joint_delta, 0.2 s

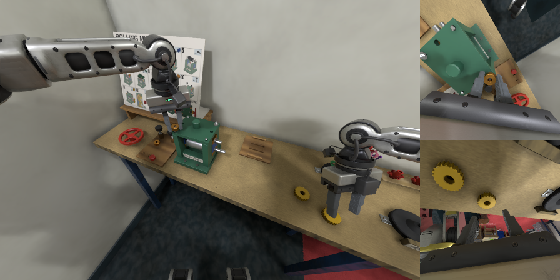R joints 91 77 -110 116 -82 99 33, 255 -358 898, -50 -5 -87, 11 -99 0, 55. L joints 103 28 -100 88 -78 87 -103, 483 109 1005, 0 0 -100, -32 95 0, 25. Torso joints 415. Base. Camera 122 -1 1292, 72 -1 -70, -1 -100 0

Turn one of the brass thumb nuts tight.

R500500500500500500500500 L487504519501487512192489 B500500500
